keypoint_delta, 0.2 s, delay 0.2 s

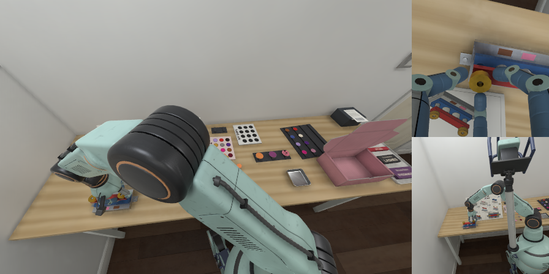R -348 582 182, 0 100 0, -98 0 22, 37, tips 0 -27 146, 23 14 146, -23 13 147. Base. Camera 659, 0 77 64, 100 0 0

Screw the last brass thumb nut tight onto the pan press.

R500500501487500542513500454t500500500i500500500m500500500
